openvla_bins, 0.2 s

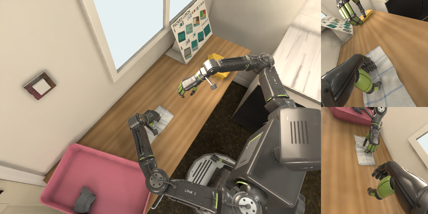R 159 -72 1039, 0 49 87, -97 20 -11, 37, tips 15 21 125, 21 72 126, 4 72 126, -12 74 121, -28 75 109. L -37 100 1053, 3 49 87, -60 71 -38, 42, tips 15 -18 124, 21 -75 125, 4 -75 125, -13 -76 121, -27 -78 109. Base. Camera 980, -1 -49 -87

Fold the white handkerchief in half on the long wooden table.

128 127 128 128 128 128 98 128 128 128 128 128 128 128 128 128 128 128 128 128 128 128 128 128 128 128 128 128 111 128 128 128 128 128 128 128 128 128 128 128 128 128 128 128 128 128 128
